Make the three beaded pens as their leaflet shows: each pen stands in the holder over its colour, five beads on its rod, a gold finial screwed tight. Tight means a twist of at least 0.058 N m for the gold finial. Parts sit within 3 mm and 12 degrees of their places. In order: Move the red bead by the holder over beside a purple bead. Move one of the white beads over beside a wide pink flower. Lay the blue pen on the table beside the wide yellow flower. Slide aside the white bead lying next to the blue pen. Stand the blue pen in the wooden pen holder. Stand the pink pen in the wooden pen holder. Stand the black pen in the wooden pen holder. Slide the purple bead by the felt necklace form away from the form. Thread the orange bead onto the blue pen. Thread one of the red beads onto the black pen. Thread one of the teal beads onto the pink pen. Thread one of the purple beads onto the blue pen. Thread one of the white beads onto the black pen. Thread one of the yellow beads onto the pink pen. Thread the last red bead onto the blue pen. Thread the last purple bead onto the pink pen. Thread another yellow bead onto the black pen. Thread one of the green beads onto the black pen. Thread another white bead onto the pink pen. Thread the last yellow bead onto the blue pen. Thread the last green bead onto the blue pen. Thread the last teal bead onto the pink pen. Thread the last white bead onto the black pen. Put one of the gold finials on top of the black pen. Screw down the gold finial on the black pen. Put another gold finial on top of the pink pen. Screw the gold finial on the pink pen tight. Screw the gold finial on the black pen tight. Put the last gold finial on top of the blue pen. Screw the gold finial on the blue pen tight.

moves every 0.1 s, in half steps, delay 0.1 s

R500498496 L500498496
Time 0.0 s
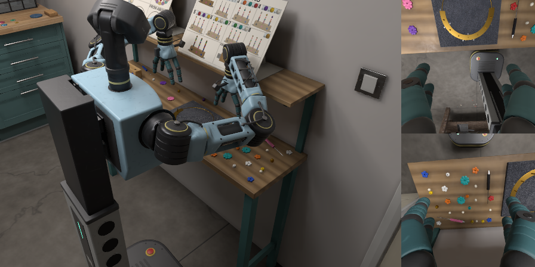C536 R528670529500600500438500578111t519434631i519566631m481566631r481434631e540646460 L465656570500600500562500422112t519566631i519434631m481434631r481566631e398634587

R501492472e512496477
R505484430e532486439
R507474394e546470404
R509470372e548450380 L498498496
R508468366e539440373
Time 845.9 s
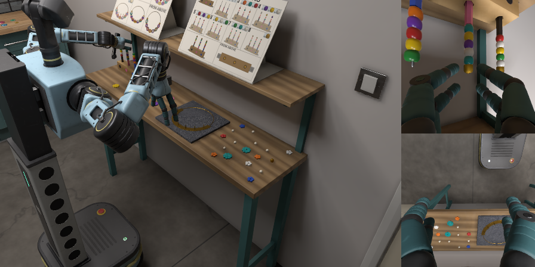C536 R464660503500600500433500574111t519434631i519566631m481566631r481434631e443632434 L393684722530547583406500534026t519520631i519479631m481479631r481521631e307644645

hold
L498500498500498500500
hold
hold
L500498500
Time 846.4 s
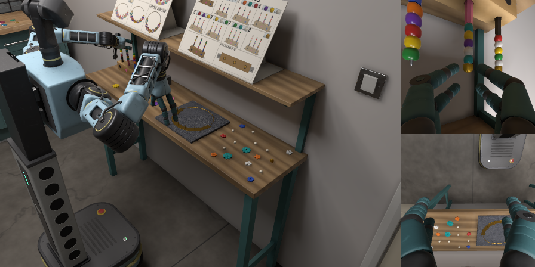C536 R463659503500600500433500574111t519434631i519566631m481566631r481434631e443632434 L393684722527547584405501531026t519520631i519479631m481479631r481521631e309644646

L500500500500500502500
hold
hold
L498498500
Lt500495500i500505500m500505500r500494500
hold
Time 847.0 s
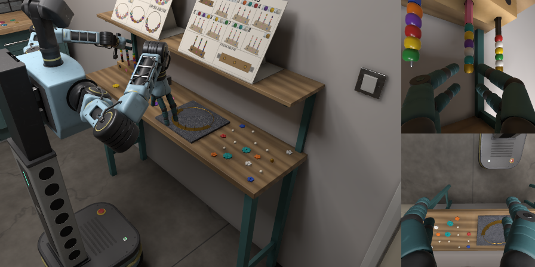C536 R463659503500600500433500574111t519434631i519566631m481566631r481434631e443632434 L393684722527547584405500531025t519520631i519479631m481479631r481521631e309644646

Lt500495500i500505500m500505500r500494500
Lt500495500i500505500m500505500r500494500
Lt500495500i500505500m500505500r500494500
Lt500495500i500505500m500505500r500494500
Lt500499500i500501500m500505500r500494500
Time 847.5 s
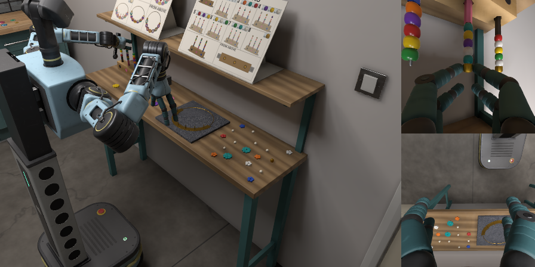C536 R463659503500600500433500574111t519434631i519566631m481566631r481434631e443632434 L393684722527547584405500531012t519513631i519486631m481486631r481513631e309644646

Lt500501500m500505500r500494500
Lm500505500r500495500
Lm500505500
L498500498500502500500t500493498i500509497m500507497r500492496
L498500498500512500500t500484493i500522490m500520489r500479488
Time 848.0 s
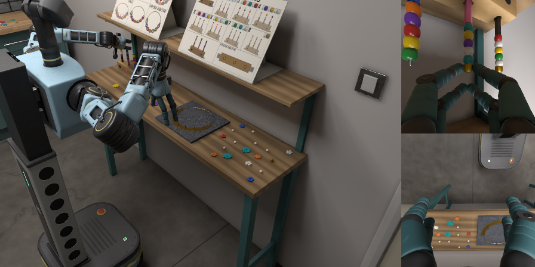C536 R463659503500600500433500574111t519434631i519566631m481566631r481434631e443632434 L393684722527547584405500531012t519514632i519486631m481492632r481506632e309644646

L498498498500522500500t500477487i500532480m500530478r500469477
L496498500500532500500t500477487i500534478m500531477r500468476
L496498500500536500500i500535478r500468476
L496498500500536500500i500535477
L496498500500536500500
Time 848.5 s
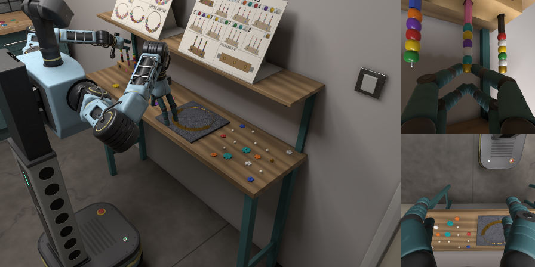C536 R463659503500600500433500574111t519434631i519566631m481566631r481434631e443632434 L393684722539548579410500545007t519510630i519487631m481495630r481504631e305645644

L496500500500538500500
L496500498500538500500
L496500498500538498500
L496500498500538498500
L496500500500536500500
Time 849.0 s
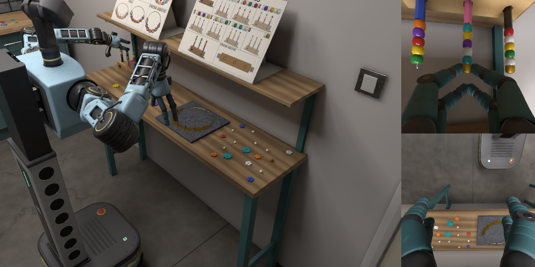C536 R463659503500600500433500574111t519434631i519566631m481566631r481434631e443632434 L394684722560548564427500568007t519510630i519487631m481495630r481504631e299645642

L496500500500536500500
L498498500500536500500
L498498500500538500500
L498498500500538500500
L498498498500538498500
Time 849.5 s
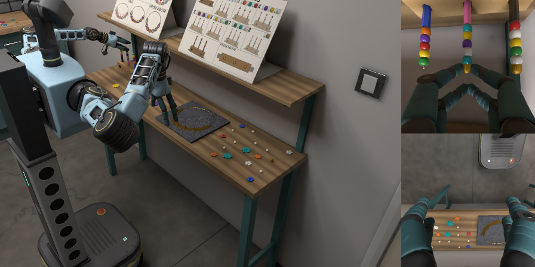C536 R463659503500600500433500574111t519434631i519566631m481566631r481434631e443632434 L394684722573548549444500583007t519509630i519487631m481495630r481504631e300645642

L498498498500538498500t500480490
L498498498502538498500
L498498498502528498500
hold
L498498496
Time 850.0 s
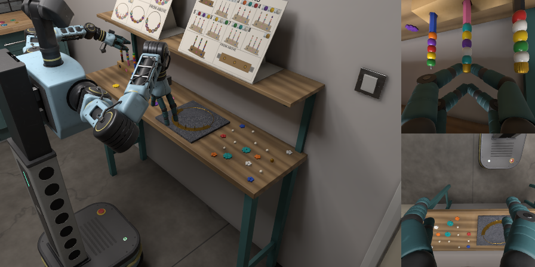C536 R463659503500600500433500574111t519434631i519566631m481566631r481434631e443632434 L394684722583547530466500594007t519509630i519487631m481495630r481504631e304647644

hold
hold
Li500536476
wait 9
Lt499483492i501532480m500527482r500472481
Lt500493497i500515494m500512494r500487494
Lt500501500i500499500m500499500r500501500
Lt500503500i500497500m500497500r500503500
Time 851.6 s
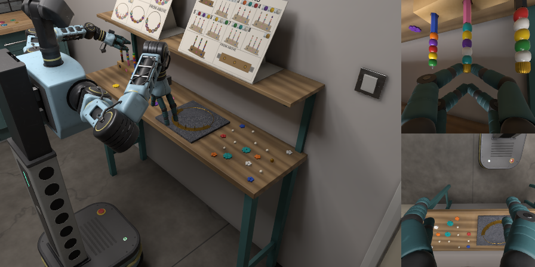C536 R463659503500600500433500574111t519434631i519566631m481566631r481434631e443632434 L394684722584547528468500595008t519510630i519486632m481494630r481505631e304647644

Lt500504500i500496500m500496500r500505500
Lt500511500i500491499m500488500r500514500
Lt500510501
Lt500505501i500497499m500491500
Lm500495500
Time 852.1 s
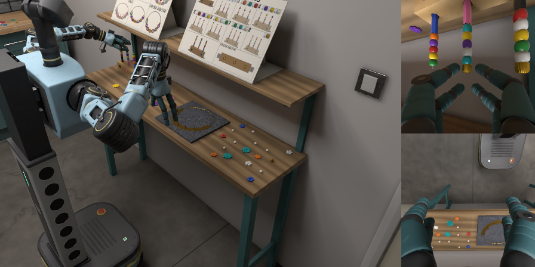C536 R463659503500600500433500574111t519434631i519566631m481566631r481434631e443632434 L394684722584547528469500595026t519520630i519478631m481484631r481516631e304647644

Li500502500r500502500
hold
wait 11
L477496492498500500500
L455494485
L435492489498498500500
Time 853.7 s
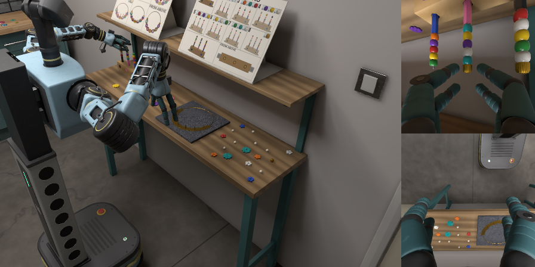C536 R463659503500600500433500574111t519434631i519566631m481566631r481434631e443632434 L392684721584547528469500595026t519521631i519479631m481479631r481520631e302647643

L428492501500496500500
L425496523500492500500
L429500541500488500500
L445504551500486500500
L466502553500488500500
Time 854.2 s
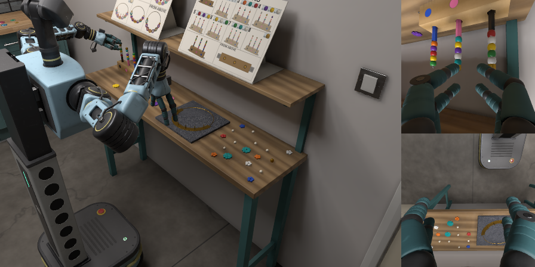C536 R463659503500600500433500574111t519434631i519566631m481566631r481434631e443632434 L379683723583547531465500594026t519521631i519479631m481479631r481520631e297647640

L496502542500492500500
L519500534500494500500
L536500524
L542498520
L531496513
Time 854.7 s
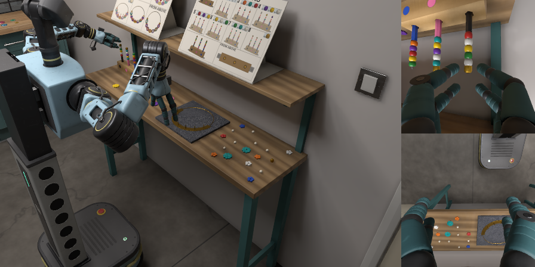C536 R463659503500600500433500574111t519434631i519566631m481566631r481434631e443632434 L379684733581547535460501591026t519521631i519479631m481479631r481520631e305648644

L517496506
hold
hold
hold
hold
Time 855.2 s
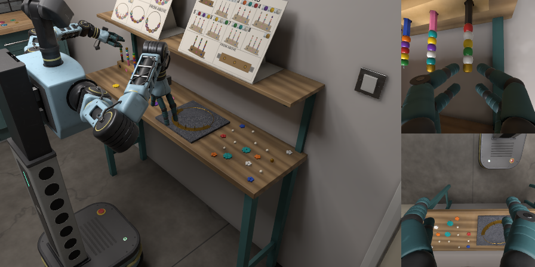C536 R463659503500600500433500574111t519434631i519566631m481566631r481434631e443632434 L382684734581547536459501591026t519521631i519479631m481479631r481520631e307648645

L498500498500476500500
L496502496502452502500
Re502500502 L497500492502440500500e450474479
L501494490504442498500
L507494491502448496500
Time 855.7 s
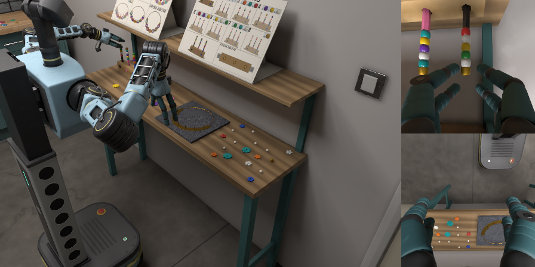C536 R463659503500600500433500574111t519434631i519566631m481566631r481434631e443632434 L381685735568549554438499578025t519521631i519479631m481479631r481520631e302646643

L509494495502452496500
L506494499502464496500
L502492502502476496500
hold
L498496500
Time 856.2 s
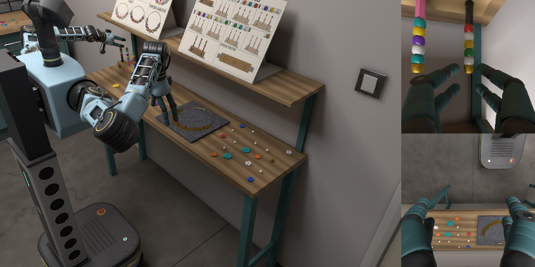C536 R463659503500600500433500574111t519434631i519566631m481566631r481434631e443632434 L382684735553547571420500559026t519521631i519479631m481479631r481520631e300643642

hold
hold
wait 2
L498498498500502502500
Lt500495500i500505500m500505500r500494500
hold
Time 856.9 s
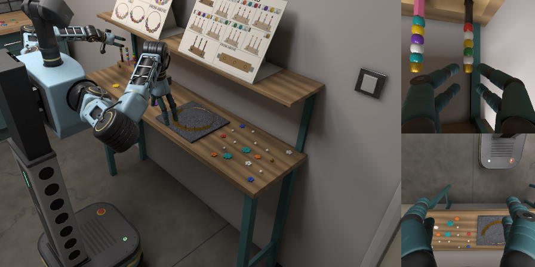C536 R463659503500600500433500574111t519434631i519566631m481566631r481434631e443632434 L382684735552547571419500559025t519520631i519479631m481479631r481520631e300643642

L500498498500500500500t500495500i500505500r500494500
Lt500495500i500505500m500505500r500494500
Lt500495500i500505500m500505500r500494500
L498498498t500495500i500505500r500494500
Lt499500500i500500499m500505500r500494500
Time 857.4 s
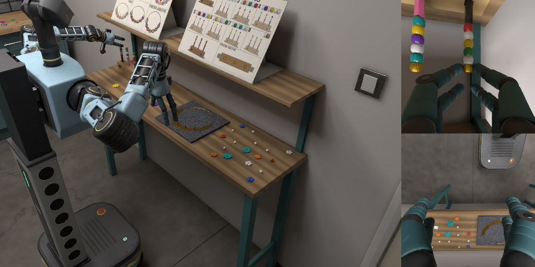C536 R463659503500600500433500574111t519434631i519566631m481566631r481434631e443632434 L382684735552547571419500559012t519513632i519486631m481487631r481511631e300643642

Li500500499m500505500r500494499
L498498498500502500500
L498500498500512500500t500500499m500505500r500497500
L498500498500522500500m500505500
L496498500500530500500t500494498i500508498m500507497r500493497e498508502
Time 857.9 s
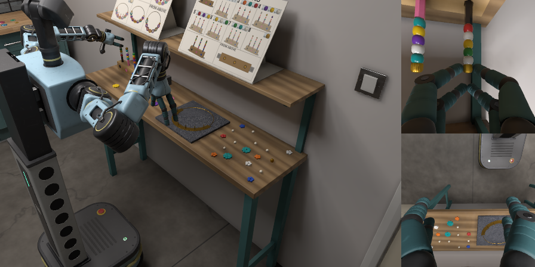C536 R463659503500600500433500574111t519434631i519566631m481566631r481434631e443632434 L382684734556548568423500563013t518514631i519485631m481492632r481506632e300643642

L496496502500534500500t500485494i500521491m500519489r500479488
L496496502500536500500t500478489i500532482m500530479r500469478
L498496500502538498500t500478488i500533479m500531477r500468476
L500494502502538498500t500485492i500524485m500529480r500470478
L502494502502538498500t500484491i500526483m500530479r500469477
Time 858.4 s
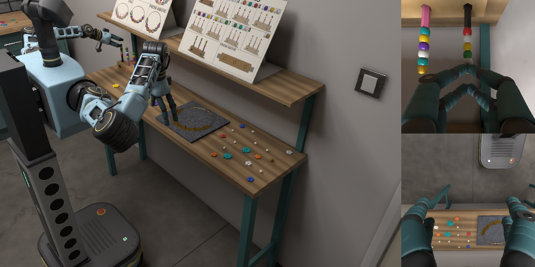C536 R463659503500600500433500574111t519434631i519566631m481566631r481434631e443632434 L381685734569548554438500579000t518506628i519493629m481494630r481504631e301645642

L502494500502538498500m500531478r500468477
L502494500502536496500t500483490i500527482r500468476
L504494498502526496500
L504494498
hold
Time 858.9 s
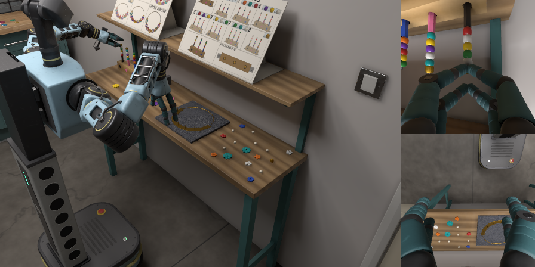C536 R463659503500600500433500574111t519434631i519566631m481566631r481434631e443632434 L381684735580547536459500591000t519506628i519493629m481494630r481504631e307648645

hold
hold
L500498496
hold
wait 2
L500498498
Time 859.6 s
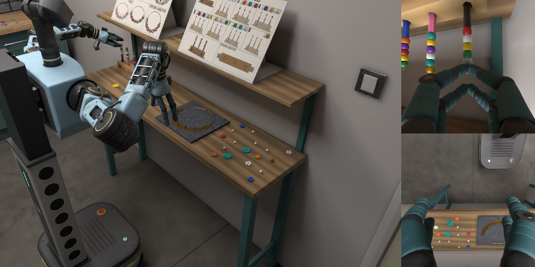C536 R463659503500600500433500574111t519434631i519566631m481566631r481434631e443632434 L381684735581547536459500591000t518506628i519493629m481494630r481504631e307648645

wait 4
Lt500486493i500523486m500527482r500472481
Lt500498498i500509495m500510493r500490492
Lt500511502i500492501m500491499r500510499
Lt500515503i500487503m500485501r500517501
Lt500516503i500484503
Lt500508501i500489502
Lt500502500i500496500r500504500
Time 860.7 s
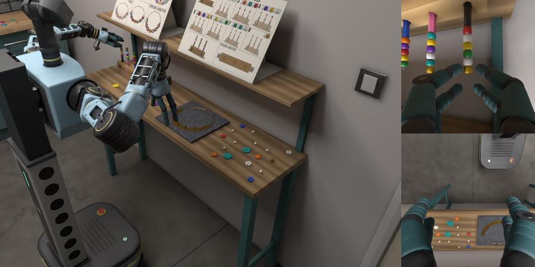C536 R463659503500600500433500574111t519434631i519566631m481566631r481434631e443632434 L381684735581547536459500591024t518521631i519481631m481482631r481518631e307648645

Lt500499500
Li500501500
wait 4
L500496496
hold
hold
hold
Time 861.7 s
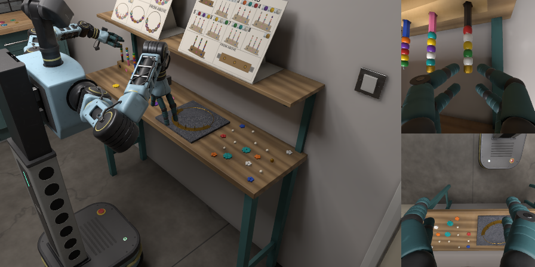C536 R463659503500600500433500574111t519434631i519566631m481566631r481434631e443632434 L381684734581547536459500591026t518521631i519479631m481479631r481520631e307648645

L500498498500498502500
L502498498500480502500
L506496499498462502500
L508496499500446500500
L510492497500444500500
L513492495502448498500
